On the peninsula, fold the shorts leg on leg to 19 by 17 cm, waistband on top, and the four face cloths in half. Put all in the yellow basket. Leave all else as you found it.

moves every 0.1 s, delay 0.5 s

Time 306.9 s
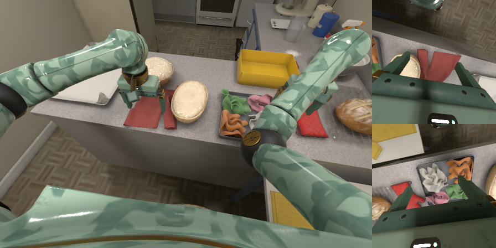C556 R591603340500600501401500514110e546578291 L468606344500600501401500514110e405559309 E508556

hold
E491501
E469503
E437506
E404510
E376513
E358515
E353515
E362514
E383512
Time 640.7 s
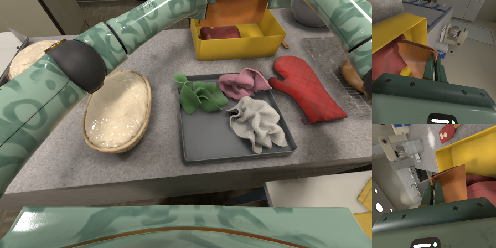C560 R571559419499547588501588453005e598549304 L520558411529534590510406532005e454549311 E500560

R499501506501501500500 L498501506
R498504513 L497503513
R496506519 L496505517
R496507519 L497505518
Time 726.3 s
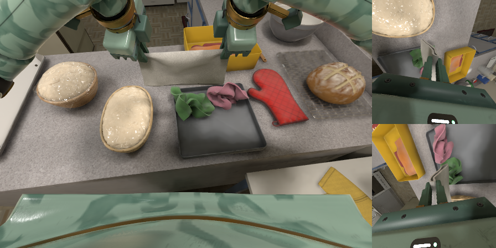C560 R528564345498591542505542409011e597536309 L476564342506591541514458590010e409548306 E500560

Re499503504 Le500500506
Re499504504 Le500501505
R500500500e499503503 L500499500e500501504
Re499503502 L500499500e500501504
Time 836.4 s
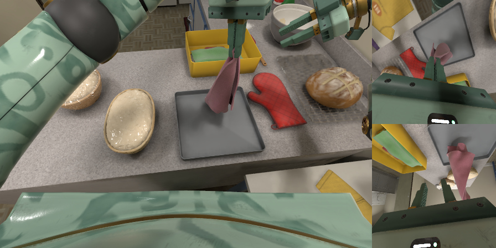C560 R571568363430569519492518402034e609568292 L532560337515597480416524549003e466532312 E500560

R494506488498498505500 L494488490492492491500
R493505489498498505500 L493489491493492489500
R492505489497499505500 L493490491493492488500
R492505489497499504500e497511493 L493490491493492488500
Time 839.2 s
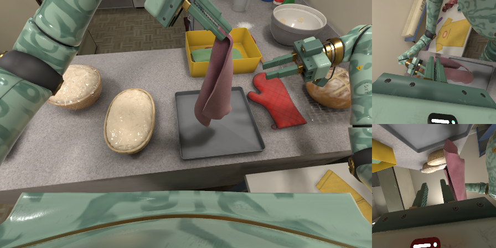C560 R559578343409540501498500400031e609585276 L521538320577549459439577479003e429553311 E500560

hold
hold
hold
hold
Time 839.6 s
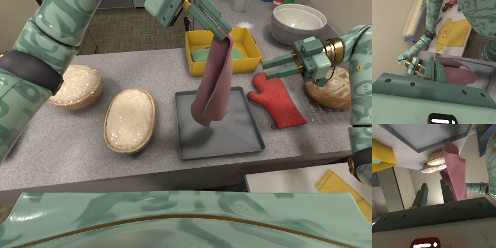C560 R559578343409540501498500400031e609585276 L521538320577549459439577479003e429553311 E500560

hold
hold
hold
hold
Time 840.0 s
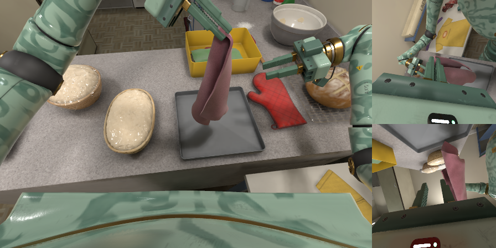C560 R559578343409540501498500400031e609585276 L521538320577549459439577479003e429553311 E500560

hold
hold
hold
hold
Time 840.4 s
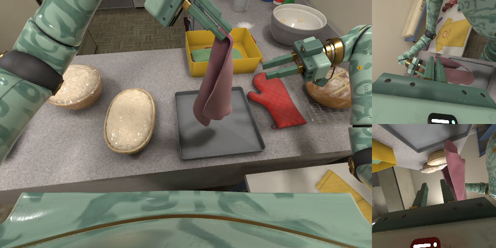C560 R559578343409540501498500400031e609585276 L521538320577549459439577479003e429553311 E500560

hold
hold
hold
hold
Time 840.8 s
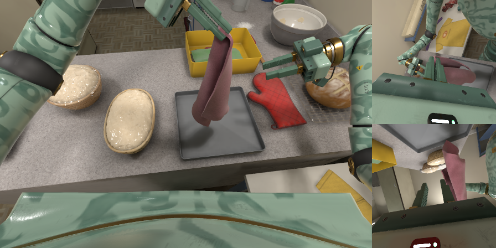C560 R559578343409540501498500400031e609585276 L521538320577549459439577479003e429553311 E500560

hold
hold
hold
hold
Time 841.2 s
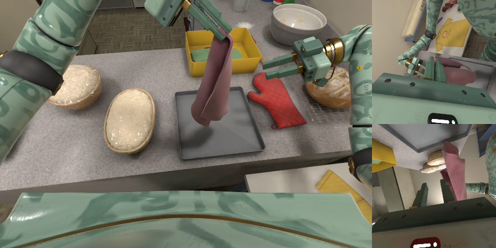C560 R559578343409540501498500400031e609585276 L521538320577549459439577479003e429553311 E500560

hold
hold
hold
hold
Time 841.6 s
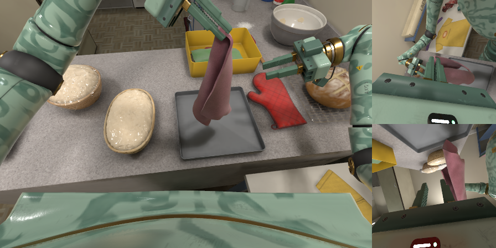C560 R559578343409540501498500400031e609585276 L521538320577549459439577479003e429553311 E500560

hold
hold
hold
hold
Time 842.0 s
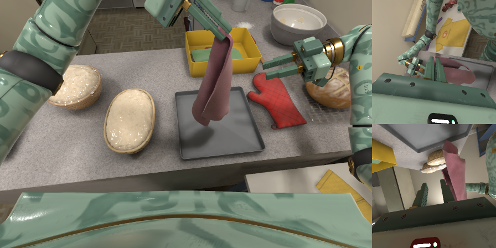C560 R559578343409540501498500400031e609585276 L521538320577549459439577479003e429553311 E500560

hold
hold
hold
hold
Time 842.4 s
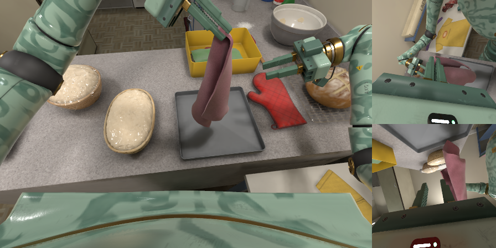C560 R559578343409540501498500400031e609585276 L521538320577549459439577479003e429553311 E500560

hold
hold
hold
hold
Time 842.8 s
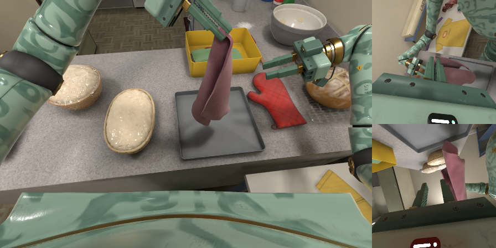C560 R559578343409540501498500400031e609585276 L521538320577549459439577479003e429553311 E500560

hold
hold
hold
hold
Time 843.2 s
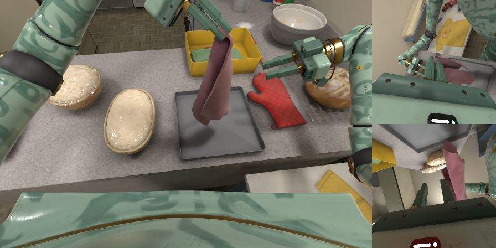C560 R559578343409540501498500400031e609585276 L521538320577549459439577479003e429553311 E500560

hold
hold
hold
hold
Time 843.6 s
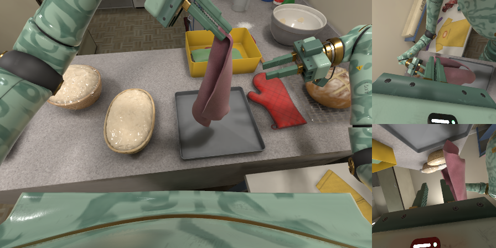C560 R559578343409540501498500400031e609585276 L521538320577549459439577479003e429553311 E500560

hold
hold
hold
hold
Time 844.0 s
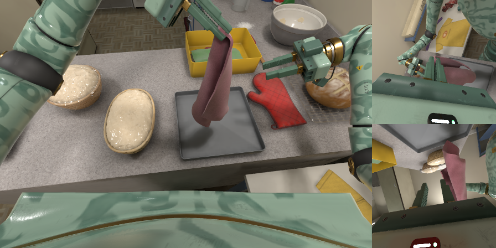C560 R559578343409540501498500400031e609585276 L521538320577549459439577479003e429553311 E500560

hold
hold
hold
R492500500500496500500
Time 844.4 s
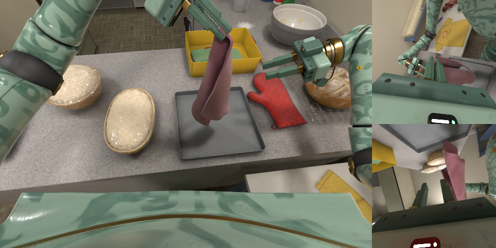C560 R559578343409540501498500400031e609585276 L521538320577549459439577479003e429553311 E500560

R484502499500492501500
R480502499500490501500
R480503499500490501500
R481502499500491501500
R481502499500491501500
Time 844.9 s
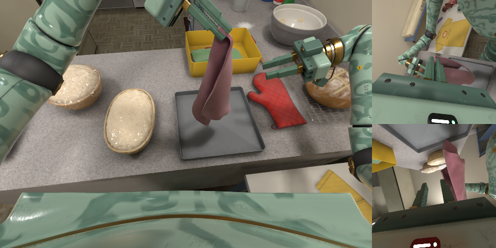C560 R559578343409540501498500400031e609585276 L521538320577549459439577479003e429553311 E500560

R481502499500491501500
R481503500500491500500
R481502499500490501500
R482502499500491501500e485497514
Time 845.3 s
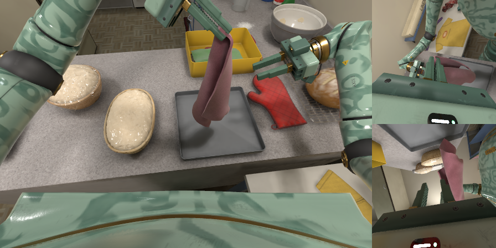C560 R552579343409539489512500401031e606584281 L521538320577549459439577479003e429553311 E500560

R489501499500495500500
hold
R500499499500500500500
hold
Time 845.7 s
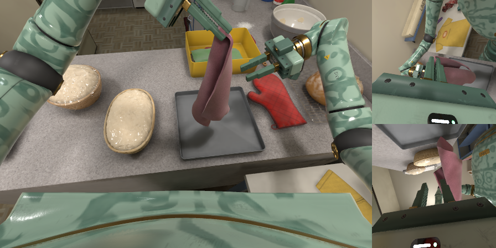C560 R544580343411538477525500403031e601582287 L521538320577549459439577479003e429553311 E500560

hold
hold
hold
hold
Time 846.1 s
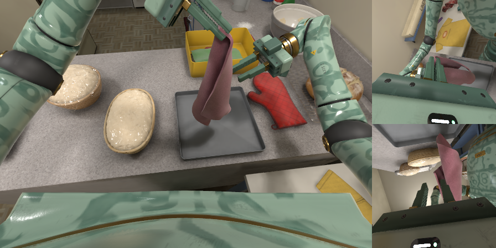C560 R539581343413538469533500406031e597581290 L521538320577549459439577479003e429553311 E500560

hold
hold
hold
hold
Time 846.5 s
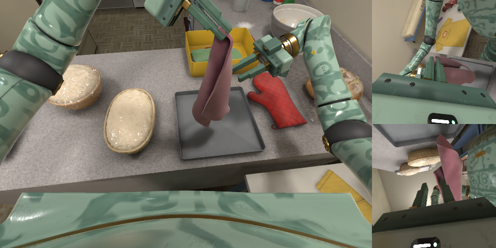C560 R539581343413538469533500406031e597581290 L521538320577549459439577479003e429553311 E500560

hold
hold
hold
hold
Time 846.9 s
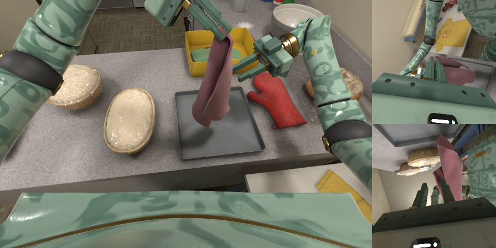C560 R539581343413538469533500406031e597581291 L521538320577549459439577479003e429553311 E500560

hold
hold
hold
R494502497501500502497
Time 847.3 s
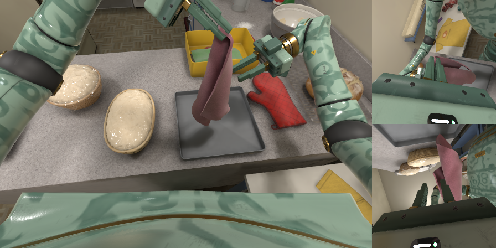C560 R539581343413538469533500406031e597581291 L521538320577549459439577479003e429553311 E500560

R488505494502499504495
R483507491503499505500
R482506490503499505500
R482506491503499506500
R484506492503499505500
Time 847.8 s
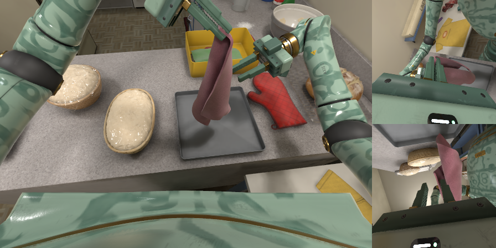C560 R539581343413538469533500406031e597581291 L521538320577549459439577479003e429553311 E500560

R485505494502500503500
R487504495
R488504495
R489503495e489506497
